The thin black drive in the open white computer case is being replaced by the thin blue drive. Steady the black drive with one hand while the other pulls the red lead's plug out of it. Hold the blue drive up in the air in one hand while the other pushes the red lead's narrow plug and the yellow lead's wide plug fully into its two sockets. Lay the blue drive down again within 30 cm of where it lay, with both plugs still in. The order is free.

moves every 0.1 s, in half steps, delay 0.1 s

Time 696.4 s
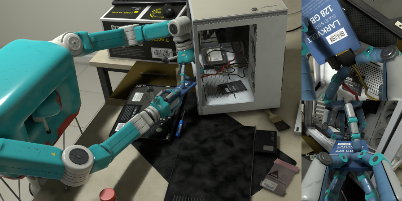C536 R501710535570494571563550441007t500490622i510500622m500510622r490500622e421697440 L518711556514593467417529547016t500516612i580500620m500487612r420500620e457685616

Ri467502470m501469475r527503480 L496496496
Ri467502470m501469475r527503480 L496496496
Ri467502470m501469475r527503480 L494496496
Ri467502470m501469475r527503480 L494496496
Ri467502470m501470475r527503480 L494498494
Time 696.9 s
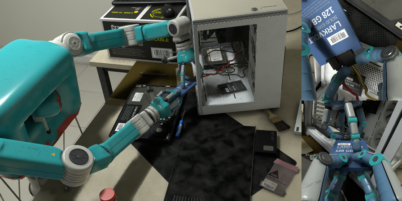C536 R501710535570494571563550441007t500490622i510500622m500510622r490500622e421697440 L518711556514593467417529547016t500516612i577500621m500487612r423500621e457685616

Ri467502470m501470475r527503480 L494498494
Ri467502470m501470475r527503480
Ri467502470m501470475r527503480
Ri467502470m501470475r527503480 Li499500501m500509494r501500500
Ri467502470m501470475r527503480
Ri467502470m501470475r527503480 L496496498r501500500
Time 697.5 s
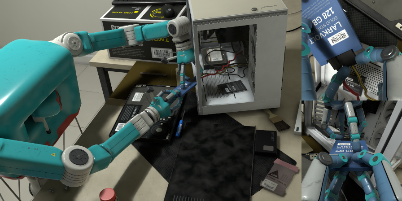C536 R501711534570494571563550441007t500490622i510500622m500510622r490500622e421697440 L518711556514593467417529547016t500517612i577500621m500487612r423500622e457685616

Ri467502470m501470475r527503480 L498496500r501500500
Ri467502470m501470475r527503480 L502496502t500493495i501500499
Ri467502470m501470475r527503480 L502496502
Ri467502470m501470475r527503480 L502496502
Ri467502470m501470475r527503480 Li499500500
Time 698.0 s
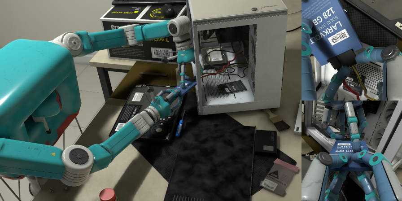C536 R501710535570494571563550441007t500490622i510500622m500510622r490500622e421697440 L518711556514593467417529547016t500517612i576500622m500487612r425500622e457685616

Ri467502470m501470475r527503480 L500498502
Ri467502470m501470475r527503480
Ri467502470m501470475r527503480
Ri467502470m501470475r527503480 Lt500496498m500505497
Ri467502470m501470475r527503480 L498498500t500499500m500501500
Ri467502470m501470475r527503480 Lt500501500m500499500
Ri467502470m501470475r527503480 L496496502t500503500m500497500
Ri467502470m501470475r527503480 L496494502t500504500m500496500
Ri467502470m501470475r527503480 L498492502
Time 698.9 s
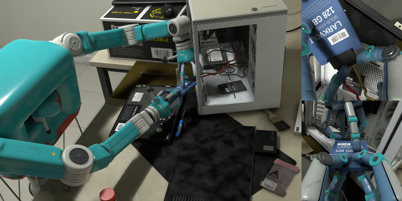C536 R501710535570494571564550441007t500490622i510500622m500510622r490500622e421697441 L518711556514593467417529547019t500519613i575500622m500487612r425500622e457685616

Ri467502470m501470475r527503480 L498486502t500500499i502500499m500496500r499500499
Ri467502470m501470475r527503480 L496480504m500496501
Ri467502470m501470475r527503480 L494476502t500498499i506500497r494500497
Ri467502470m501470475r527503480 L492472500t500498500i510500494m500499500r490500495
Ri467502470m501470475r527503480 L490472495502504498500i512500493r487500493
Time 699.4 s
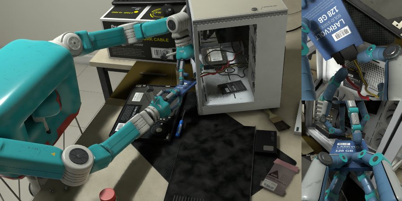C536 R501710535570494571564550441007t500490622i510500622m500510622r490500622e421697441 L517707557514593467417529547024t500519612i579500620m500482612r422500620e457684617

Ri467502470m501470475r527503480 L488480493504510496500t500498499i511500493r489500493
Ri467502470m501470475r527503480 L489488491508518493500t500499499i511500493r489500493
Ri467502470m501470475r527503480 L487488489509526489500i508500494r492500494
Ri467502470m501470475r527503480 L487488489509530489500
Ri467502470m501470475r527503480 L487490489511532489500i502500498r498500498
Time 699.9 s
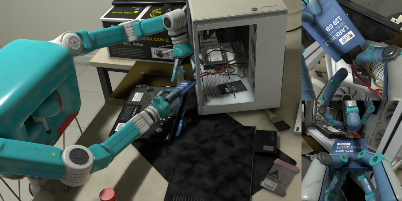C536 R501710535570494571564550441007t500490622i510500622m500510622r490500622e421697440 L514703554515594470428531561022t500517611i595500610m500482612r405500610e458681616

Ri467502470m501470475r527503480 L489490489511532489500i503500497r497500497
Ri467502470m501470475r527503480 L489490489511530491500i503500497m500501499r497500497
Ri467502470m501470475r527503480 L489490489511530491500i503500497r497500497
Ri467502470m501470475r527503480 L489492489511532491500i503500497
Ri467502470m501470475r527503480 L487492489511532491500
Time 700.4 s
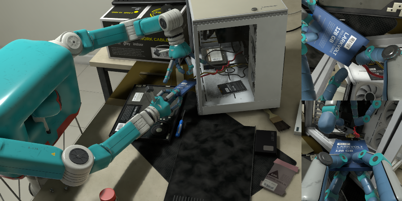C536 R501710535570494571564550441007t500490622i510500622m500510622r490500622e421697440 L511701551516596476456529585021t500517611i594500611m500483611r407500611e460678615

Ri467502470m501470475r527503480 L487492489511530491500
Ri467502470m501470475r527503480 L489494487511530491500
Ri467502470m501470475r527503480 L489494487511532491500
Ri467502470m501470475r527503480 L487494487511532491500
Ri467502470m501470475r527503480 L487494487511528491500
